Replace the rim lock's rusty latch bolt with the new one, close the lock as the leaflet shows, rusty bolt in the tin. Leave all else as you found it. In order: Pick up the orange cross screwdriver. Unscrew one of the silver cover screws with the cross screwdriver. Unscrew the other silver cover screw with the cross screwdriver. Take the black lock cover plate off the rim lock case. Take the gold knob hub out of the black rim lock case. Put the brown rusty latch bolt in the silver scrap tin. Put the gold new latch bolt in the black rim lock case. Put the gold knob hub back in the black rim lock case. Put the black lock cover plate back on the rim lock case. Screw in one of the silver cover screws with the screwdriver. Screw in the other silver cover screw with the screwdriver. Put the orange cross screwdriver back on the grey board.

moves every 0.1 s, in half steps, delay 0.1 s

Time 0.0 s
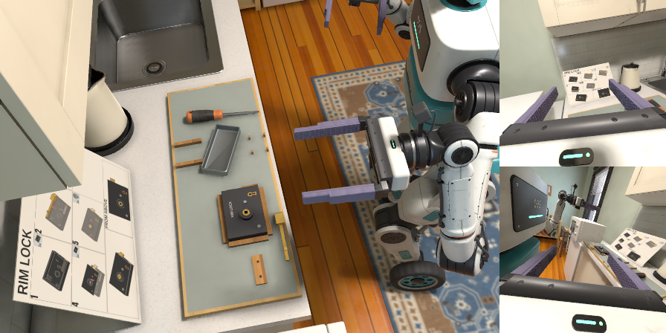C555 R548709501480507402402489519128e608763566 L505672368400507496496502600128e589738352

hold
R500494500 L500494500
R500480500e498482501 L500480500e499480498
R500464500e500464500 L500464500e500464500
R500456500e498456501 L500454500e499456498
R500454500e495458503 L500454500e498452497
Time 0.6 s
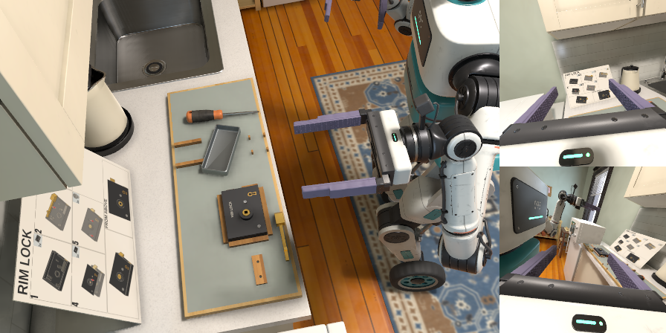C555 R548702501480507402402489519128e607757567 L505665368400507496496502600128e588731352

R500456500e498460501 L500458500e499458498
R500468500e509462495 L500470500e504470507
R500486500e512478493 L500486500e505488509
hold
L500500500
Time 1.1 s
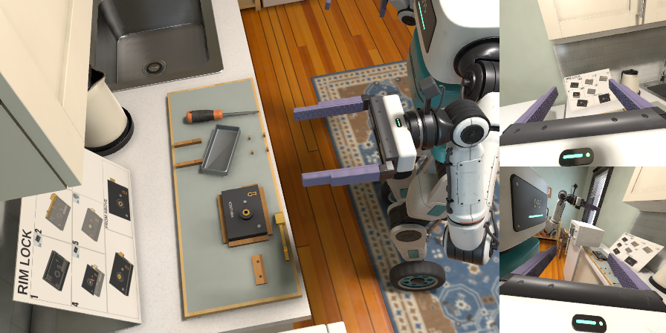C555 R548695501480507402402489519128e609749566 L505658368400507496496502600128e589725353

hold
hold
hold
R500500500 B499500504
B497500511
B494500520
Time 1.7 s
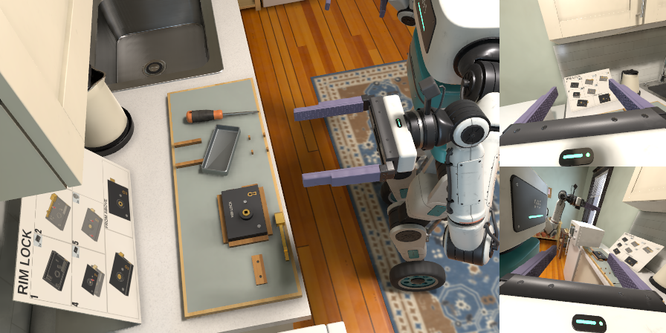C555 R548695500481507402402489518128e607749566 L506658367400507495495502600128e591724352

B491500529
L503500498 B489500538
B488499545
R499500498 B486499552
L500500500 B483499559
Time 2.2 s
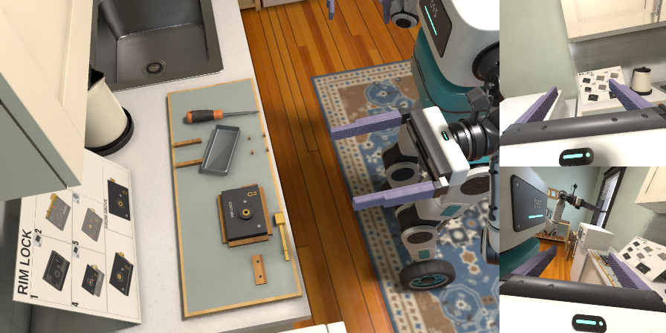C555 R551695490495507400401489504128e599749563 L528658352402507481481502598128e616725349

B481499564
B481499569
B480499573
R500500500 L500500500 B479498576
B478498578
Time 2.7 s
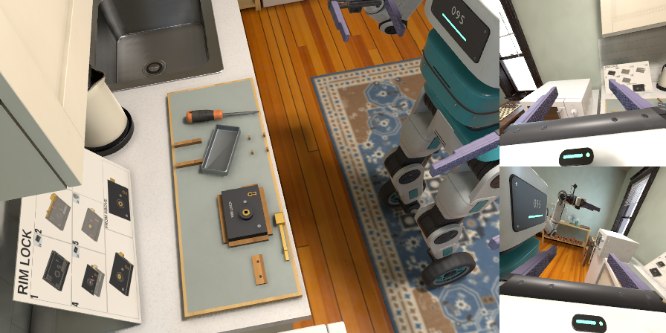C555 R559695472521507403403489478128e587749555 L573658333410507456456502590128e661725354

B477498579
R500500500500500500500 B477499579
B478499579
B479498577
B479498574
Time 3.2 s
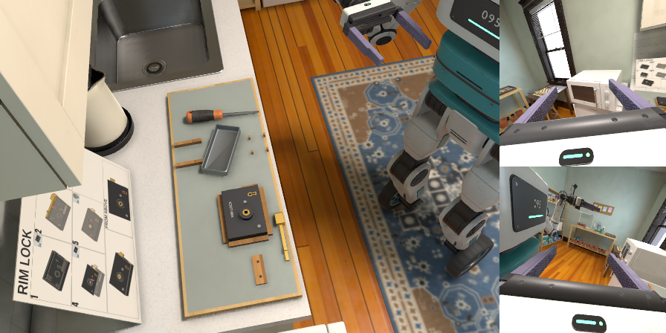C555 R576695455550507414414489450128e576749542 L631658327428507431431501572128e707725373

B480499570
B482499566
L499500498 B483499561
B485499554
B487499547
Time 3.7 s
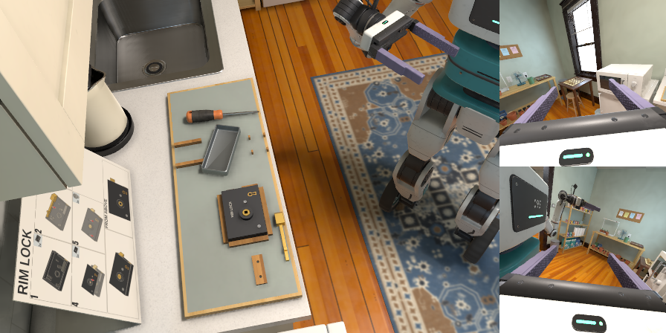C555 R592695445570507429430489429128e570749530 L678658335448507415415502552128e739725398

R498500501 B489500540
L497500499 B491500532
L497500499 B493500523
B496500515
L497500499
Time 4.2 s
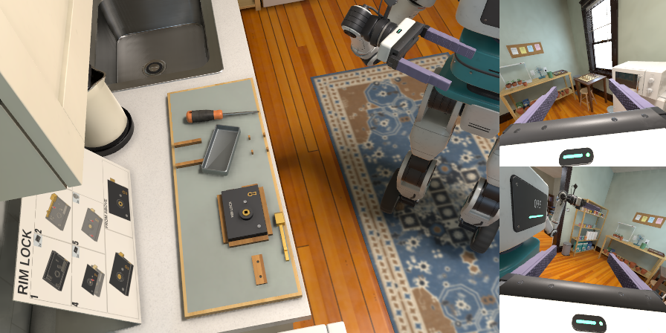C555 R601695442579507439440489421128e569749524 L700658344459507409409502541128e752724412

R497500499 B504500496
B513500486
B523500477
L494502494 B532499467
B541498458
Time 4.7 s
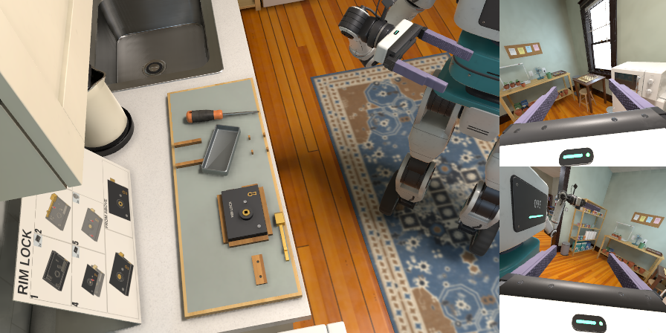C555 R595695439576507435436489424128e566749522 L690658336455507411411502545128e741724398

B549498451
R497502499 B555497445
B559497439
R498500501 B563496435
L497500502 B565496433
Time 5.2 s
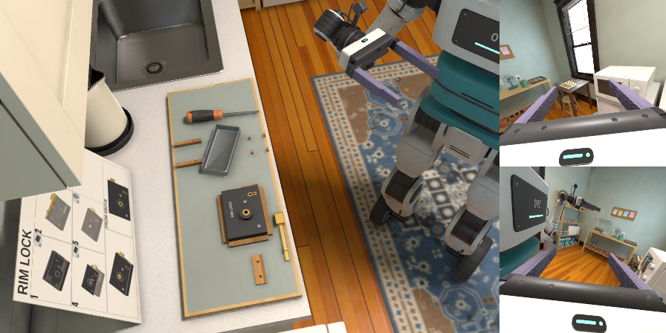C555 R567695429560507421421489439128e556749517 L638658309437507422422502563128e700724357

B566496432
B565496433
B563496435
B559496439
B554497445
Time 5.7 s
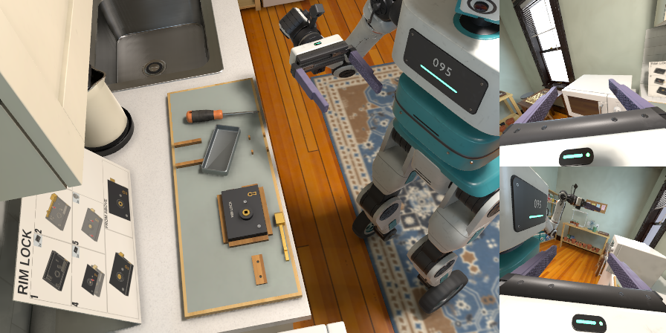C555 R531695426538507408408489461128e544749513 L569658291420507441441502581128e642724322

L503498501 B547498452
B540498459
B531499467
B522500477
L507498501 B512500487
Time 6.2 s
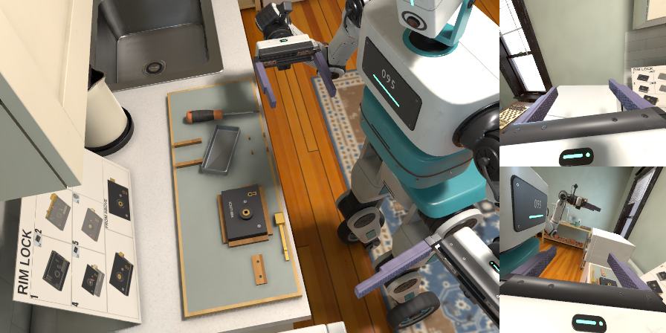C555 R509695428523507403403489477128e536749513 L524658289411507455455502589128e606724309

R503498498
hold
R503500501
L499502498
hold
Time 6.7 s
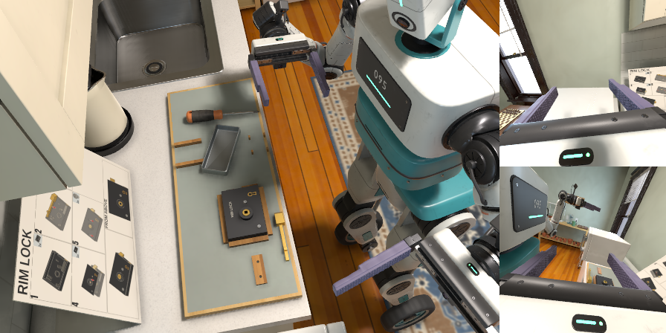C555 R508695429521507403403489478128e536749513 L522658290411507456456502590128e604724309

hold
hold
hold
L497500502499502498500
L489502509495506496500e494498497
L480502518492510493500e484498495
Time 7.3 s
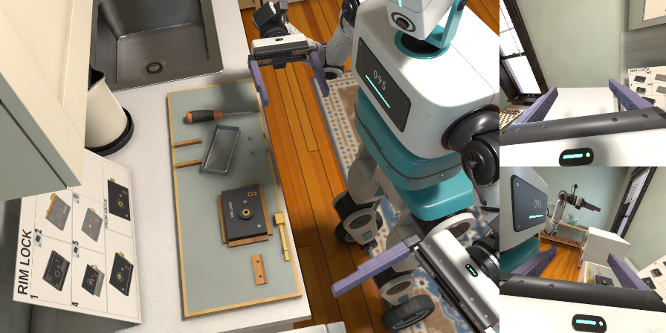C555 R508695429521507403403489478128e536749513 L521658290410508457457503590128e604724309

L473504525488514491500e481496495
L467504530482518489500e478494494
L461504540479522487500e472492491
L455504551475528484500e466488489
L450506558470532483500e461484488
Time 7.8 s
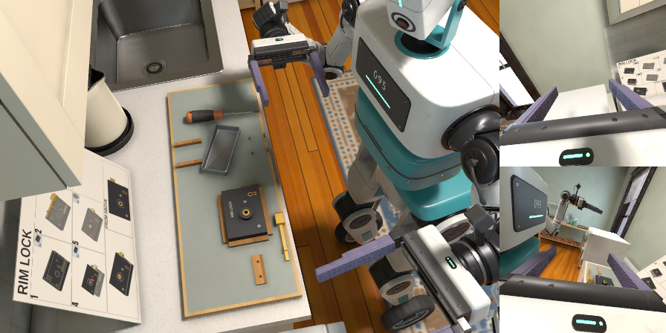C555 R508695429521507403403489478128e536749513 L511659299405512471474521594128e596722306

L451506567463536484500e459482489
L451504576459540484500e458478487
L454504581454544484500e455472486
L457506586448546486500e454468487
L462506591445548488500e454464487
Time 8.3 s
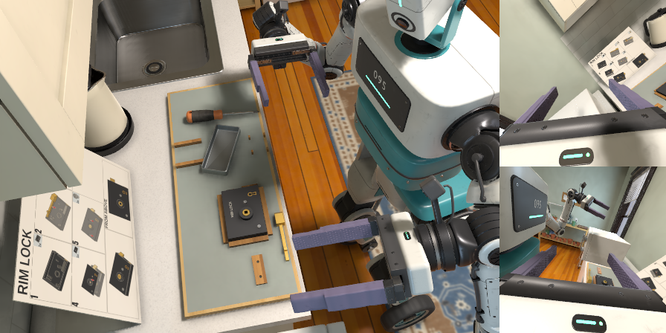C555 R508695429521507403403489478128e536749513 L498661319403523501515558580128e585714302

L469508591444550490500e455460489
L478512591441554492500e457456490
L483514588439556493500e460452490
L489516582440556495500e465446490
L497518575441556497500e470444492
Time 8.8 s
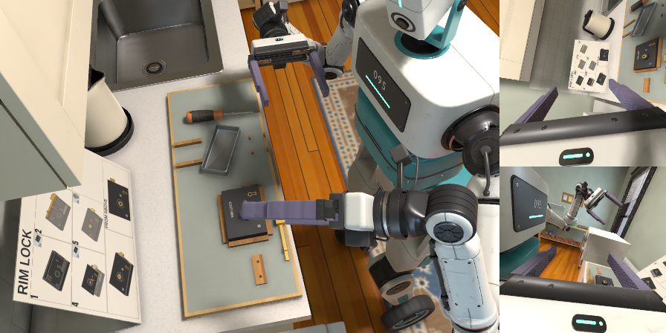C555 R508695429521507403403489478128e536749513 L490664344414541530548585520128e573701299

L503520567442556498500e474442494
L507520558443556500500e476442495
L510522547447554500500e484444495
L513520536452552500500e489444497
L516518528454550501500e495444496
